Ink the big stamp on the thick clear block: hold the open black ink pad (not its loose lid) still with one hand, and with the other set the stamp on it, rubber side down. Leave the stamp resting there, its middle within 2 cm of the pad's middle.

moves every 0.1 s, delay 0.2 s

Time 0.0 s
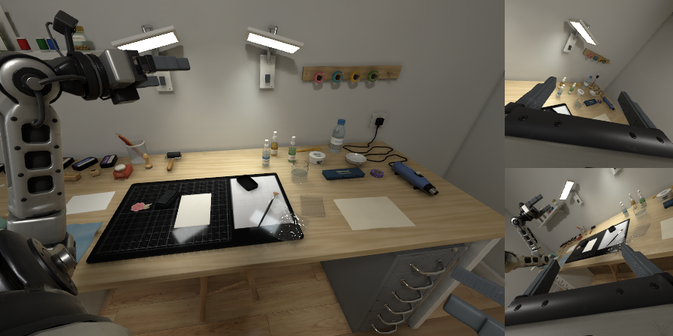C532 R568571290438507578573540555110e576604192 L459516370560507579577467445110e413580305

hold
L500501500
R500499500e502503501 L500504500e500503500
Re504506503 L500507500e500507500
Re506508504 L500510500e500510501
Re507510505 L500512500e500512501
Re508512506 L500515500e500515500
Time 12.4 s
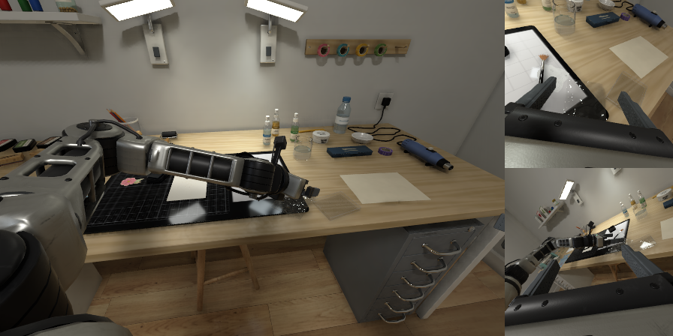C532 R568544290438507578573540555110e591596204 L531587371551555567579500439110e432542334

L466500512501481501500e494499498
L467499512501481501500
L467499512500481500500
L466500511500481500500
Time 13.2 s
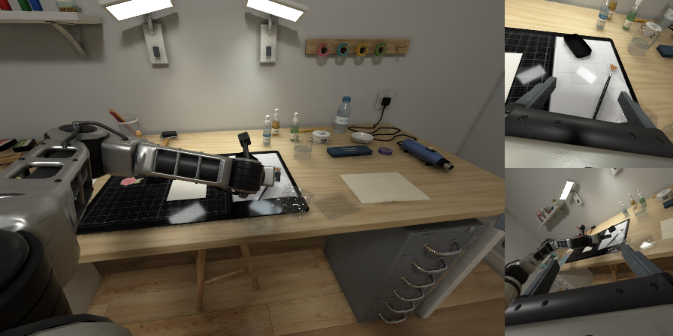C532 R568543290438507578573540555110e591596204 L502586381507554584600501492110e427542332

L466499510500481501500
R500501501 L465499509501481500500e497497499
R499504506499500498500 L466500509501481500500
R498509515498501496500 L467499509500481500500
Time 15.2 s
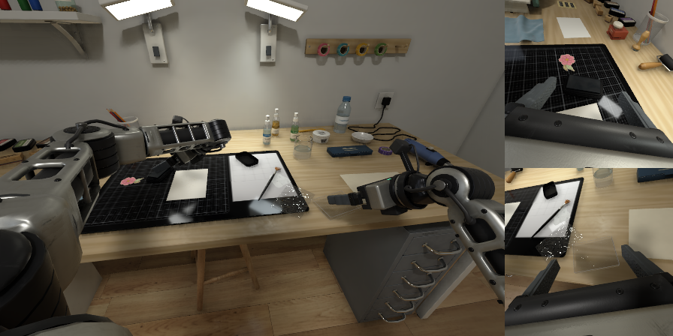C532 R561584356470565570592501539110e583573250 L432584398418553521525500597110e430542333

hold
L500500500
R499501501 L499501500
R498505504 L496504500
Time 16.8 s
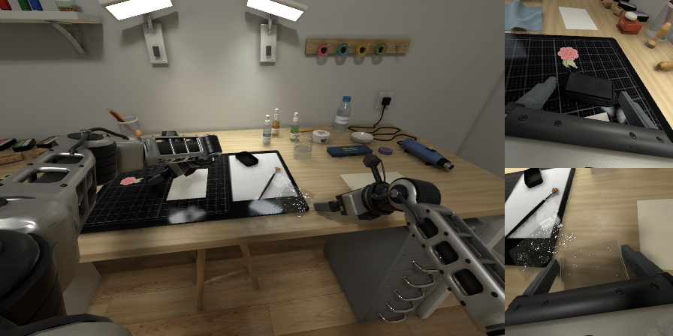C532 R558597363472566570593500538110e577574254 L426596398418553520524500597110e428546332

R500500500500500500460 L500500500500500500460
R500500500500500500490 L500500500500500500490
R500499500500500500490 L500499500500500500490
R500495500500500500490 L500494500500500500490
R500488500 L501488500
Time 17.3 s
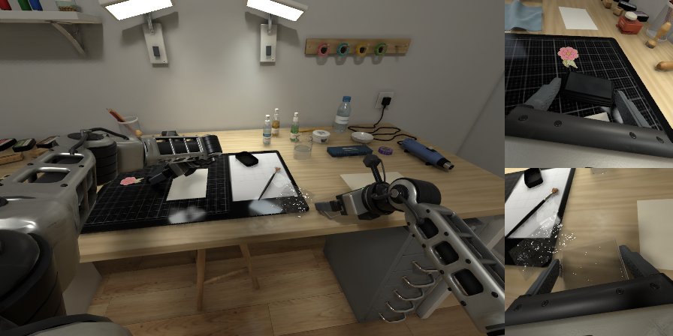C532 R558597363472566570593500538103e577574254 L426596398418553520524500597096e428546332

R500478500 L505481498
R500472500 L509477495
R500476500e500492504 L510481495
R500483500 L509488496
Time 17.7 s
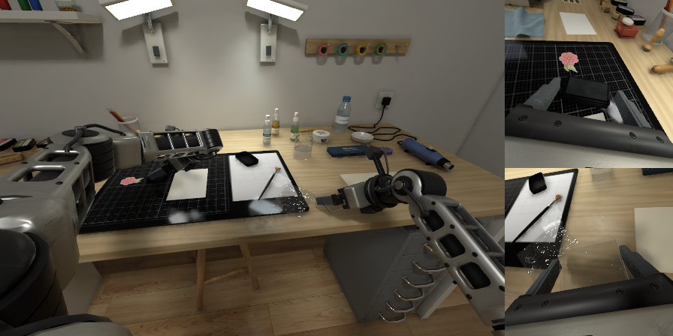C532 R558591363472565570593500538103e578572255 L427590398418553521524500597097e428544332

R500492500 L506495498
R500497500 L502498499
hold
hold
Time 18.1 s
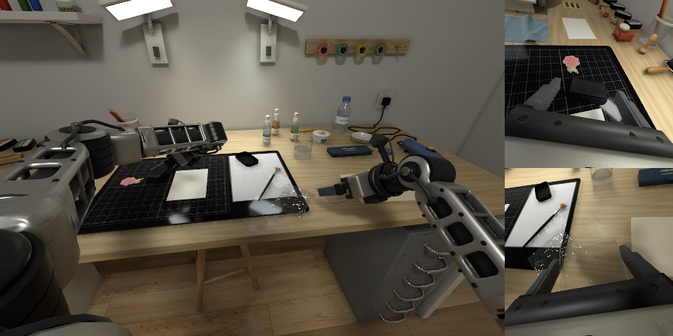C532 R558585363472566570593500538103e578570256 L430586396418553520524500597096e428543332

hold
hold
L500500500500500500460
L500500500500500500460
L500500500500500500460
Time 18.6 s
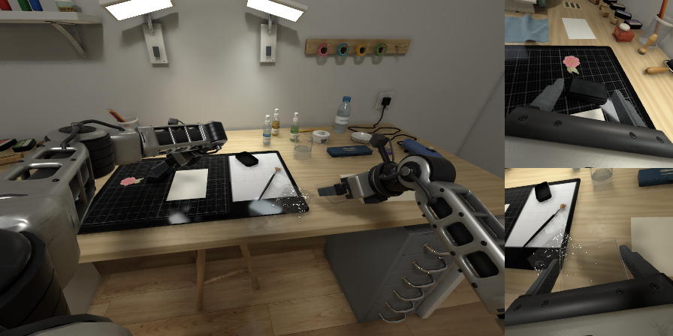C532 R558585363472566570593500538103e578570256 L430585396418553520524500597083e428543332

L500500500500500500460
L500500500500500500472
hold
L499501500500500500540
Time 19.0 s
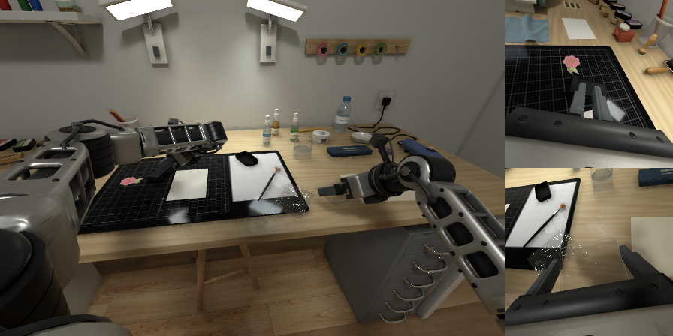C532 R558585363472566570593500538103e578570256 L430585396418553520524500597000e428543332

L497502501500500500540
L495503502500500500540
L492504503500500500540
L490504503500501500540
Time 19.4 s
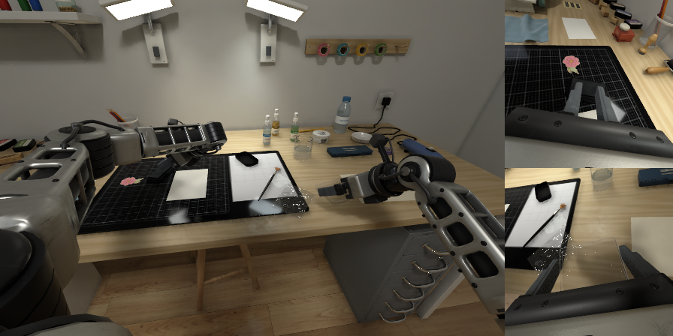C532 R558585363472566570593500538103e578570256 L430586396418553520524500597039e428543332

L492503503500501500532
L496504502
L499508501
L500512500
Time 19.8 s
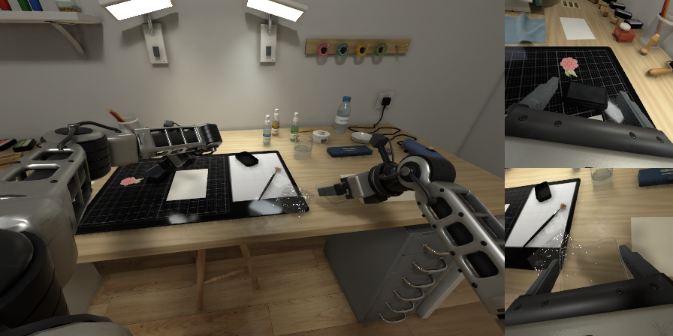C532 R558585363472566570593500538103e578570256 L426587398418553521525500597110e426543332

L500515500
L500515500
L500513500
L500509500
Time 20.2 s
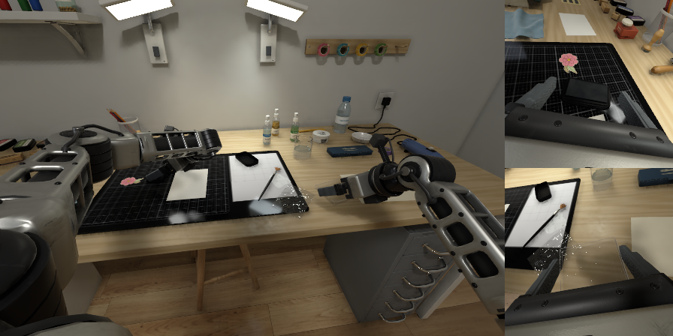C532 R558585363472566570593500538103e578570256 L426592398418553521525500597110e427545332

L500504500
hold
L500500500500500500460
L500500500500500500460
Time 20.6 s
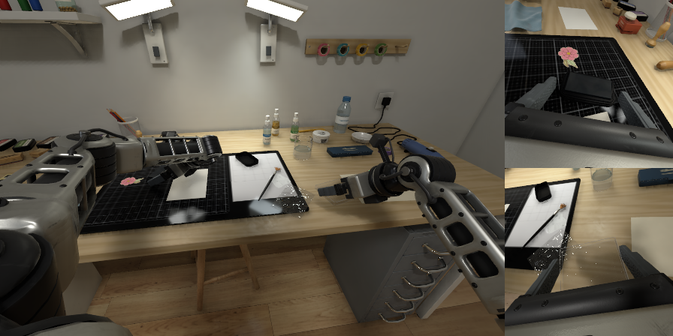C532 R558585363472566570593500538103e578570256 L426596398418553521525500597110e428546332

L500500500500500500460
L500500500500500500490
L500499500500500500490
L500495500500500500490
L500489499
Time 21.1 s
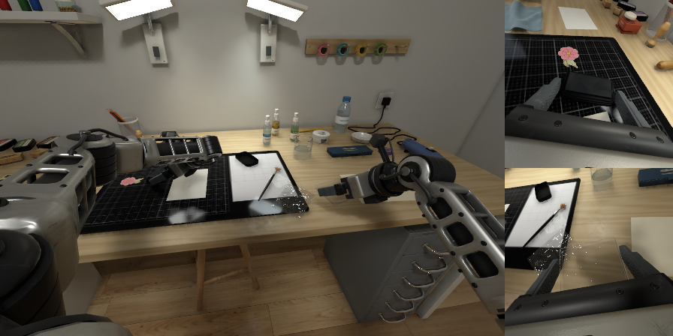C532 R558585363472566570593500538103e578570256 L426596398418553521525500597095e428546332

L504481498
L509476496
L511480495
L509488495
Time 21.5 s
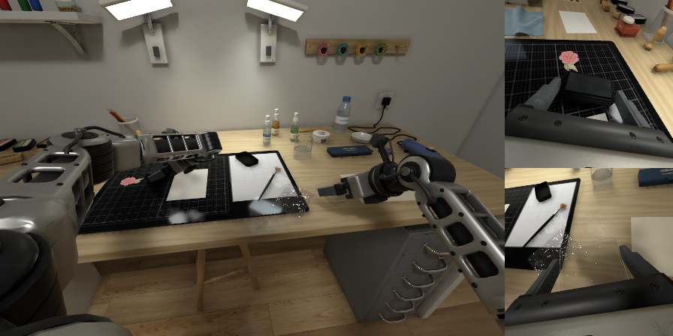C532 R558585363472566570593500538103e578570256 L426592398418553521525500597095e427545332

L506495497
hold
L500499500
hold
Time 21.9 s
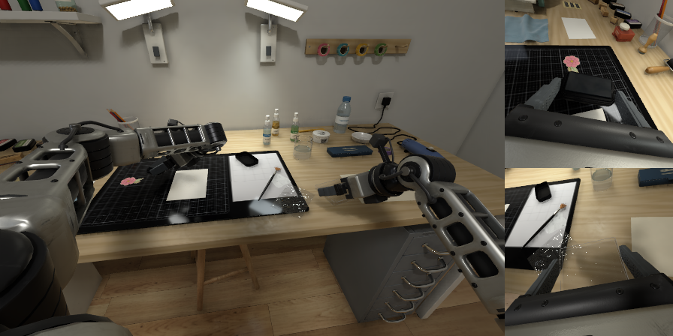C532 R558585363472566570593500538103e578570256 L430586396418553521525500597095e427543332

L500500500
L504500499500502500500
R499499500500499500500 L508499498500505500500
R498498500 L514498495500510500500
R497496500500499500500 L521497493500515500500
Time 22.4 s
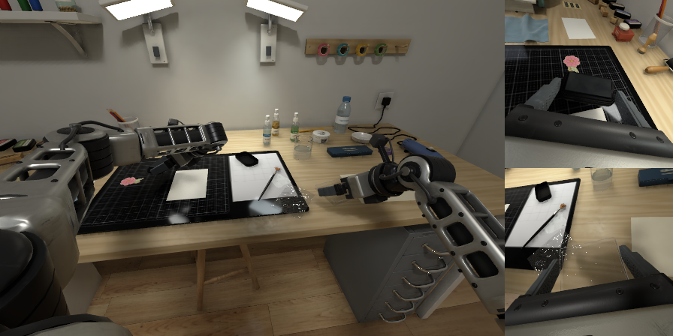C532 R558585363472566570593500538103e578570256 L431586396418553522526500597095e427543332

R496496500500498500500 L525496492500518500500
R496495500500497500500 L527496492500518500500
R495494500500497500500 L528496491500518500500
R493493500500497500500 L528496491500519500500
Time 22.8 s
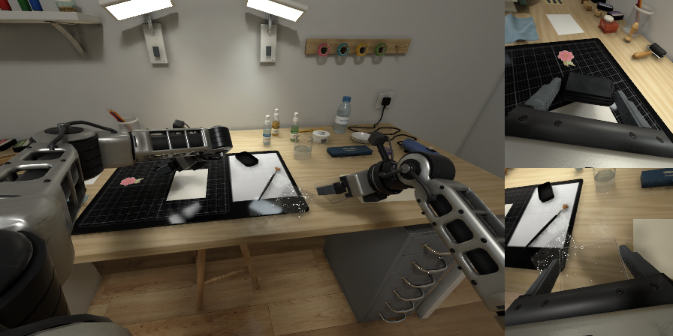C532 R557584364470566569592500540103e578568257 L441584392426553541548500588095e422542330

R492492500500497500500 L528496491500519500500
R492491500500496500500 L529496490500519500500
R491490500500495500500 L529496490500519500500
R489489500500495500500 L529497490500519500500e496496498
